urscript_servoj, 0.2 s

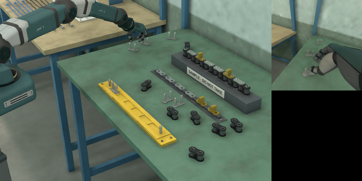R joints -8 79 39 17 41, 872 155 64, 19 43 -88, 92 -40 0, 24, tips 15 28 125, 21 66 125, 4 67 125. Torso joints 743. Base. Camera -561 -1305 950, 60 62 -50, 70 -72 -5
servoj([-0.1479, 1.3826, 0.6734, 0.2964, 0.7212])
rq_move(193)
set_thumb([0.015, 0.028, 0.125])
set_index([0.021, 0.066, 0.125])
set_middle([0.004, 0.067, 0.125])
set_torso([0.743])
set_base([0.000, 0.000, 0.0000])

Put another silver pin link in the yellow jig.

servoj([-0.1470, 1.4074, 0.6635, 0.2807, 0.7205])
rq_move(192)
